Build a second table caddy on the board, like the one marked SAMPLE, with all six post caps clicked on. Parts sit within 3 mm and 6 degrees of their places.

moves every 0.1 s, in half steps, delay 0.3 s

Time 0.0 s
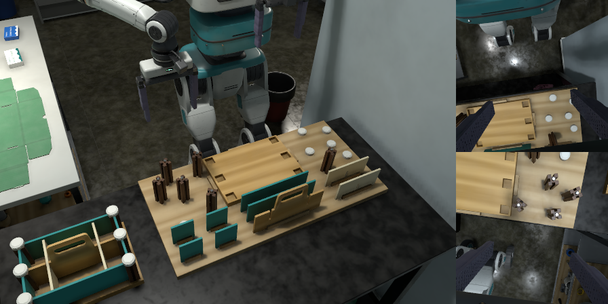C546 R461688472500600500410500456128e396605505 L539661529500600500590500544128e573558585

hold
R500506500 L500506500
R500518500e500518500 L500518500e500518500
R500534500e500536500 L500534500e500536502
R500546500e500544500 L500546500e500544500
R500552500e500544498 L500552500e500544496
R500548500e500542498 L500548500e500542496
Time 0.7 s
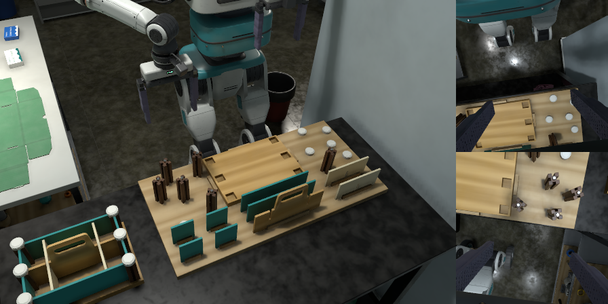C546 R461691472500600500410500456128e396607505 L539664529500600500590500544128e573560585

R500540500e500540500 L500540500e500540500
R500538500e500540500 L500538500e500540502
R500532500e498540502 L500532500e502540506
R500516500e498528502 L500516500e502528506
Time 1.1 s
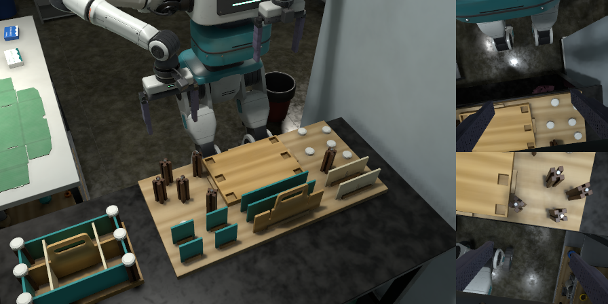C546 R461702472500600500410500456128e396616505 L539675528500600500590500544128e573569585

hold
hold
hold
hold
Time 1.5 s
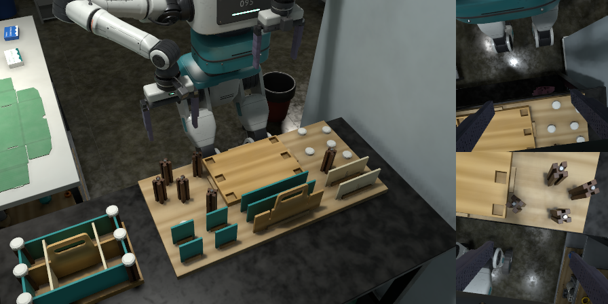C546 R461707472500600500410500456128e396624505 L539680529500600500590500544128e573577585

hold
B500500497
B500500491
B500500482
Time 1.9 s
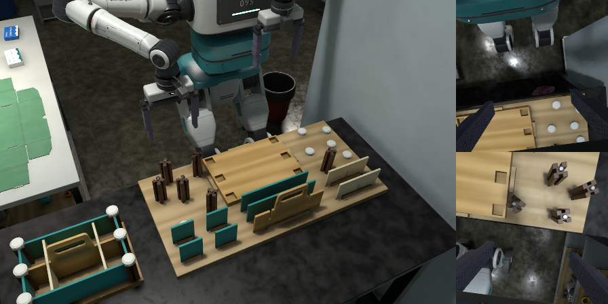C546 R461707472500600500410500456128e396624505 L539680529500600500590500544128e573577585

B500500474
B500500466
R498500500 B500500458
L498500498 B500500450
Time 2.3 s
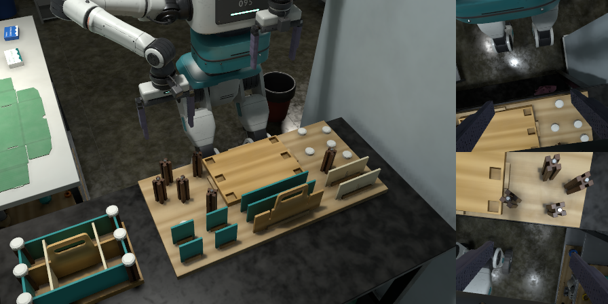C546 R457707473500600500409500460128e393624508 L536680527500600500591500541128e573577583

B500500444
B500500439
B500500433
B500500428
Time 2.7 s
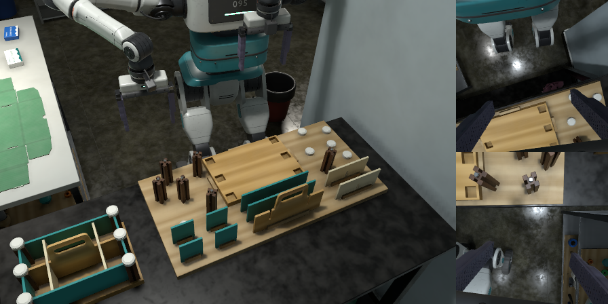C546 R440707480500600500404500473128e383624522 L526680522500600500596500528128e571577574

R498500502 B500500425
B500500423
B500500420
B500500419
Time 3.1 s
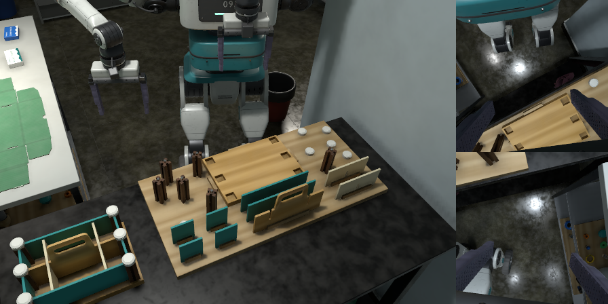C546 R418707495500600500400500493128e371625547 L511680518500600500600500507128e565577559

B500500419
B500500420
B500500421
B500500424
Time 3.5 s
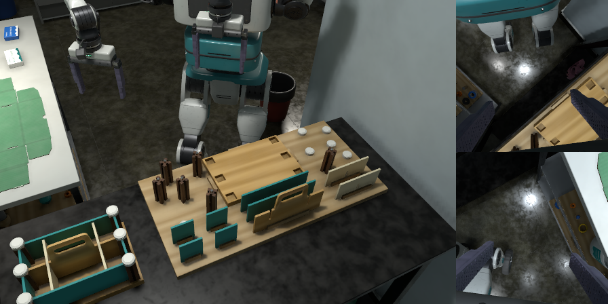C546 R396707517500600500402500518128e364625580 L492680517500600500598500482128e555577544

B500500427
B500500431
B500500437
R500500498 B500500443
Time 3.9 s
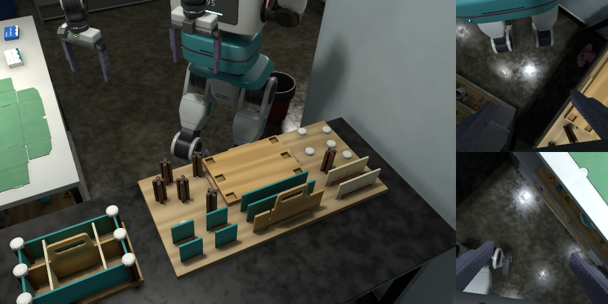C546 R381707544500600500409500541128e364625612 L474680521500600500591500459128e541577532

B500500448
B500500455
B500500463
B500500471
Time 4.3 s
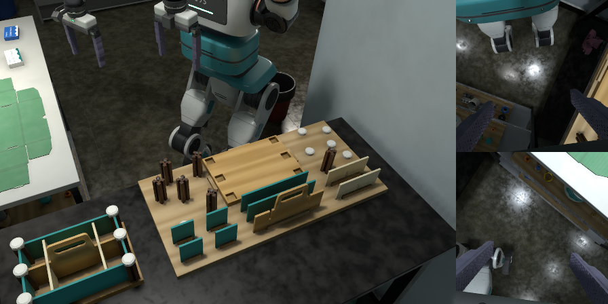C546 R374707567500600500418500557128e371625638 L461680526500600500582500443128e528577525

L502500500 B500500479
R500500498 B500500487
B501500495
L500500498 B506500500
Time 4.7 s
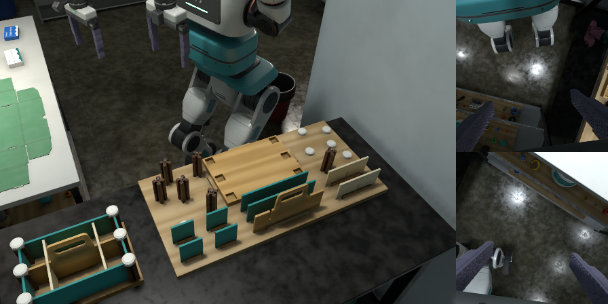C546 R372707580500600500425500566128e377625653 L454680531500600500575500434128e520577521

B516500501
B528500500
B539500500
B548500500
